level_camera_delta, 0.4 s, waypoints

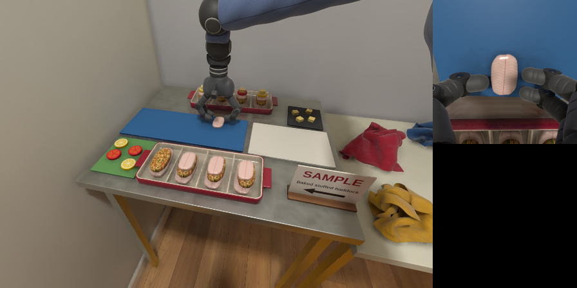R 7 442 644, 0 100 -1, -97 0 25, 43, tips 0 -34 159, 15 32 160, -15 32 161. Base. Head -2 41. Camera 474, 0 66 75, 100 0 0

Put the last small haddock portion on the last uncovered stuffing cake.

R500515500500500500501t500500500i500500500m500500500 B500500500
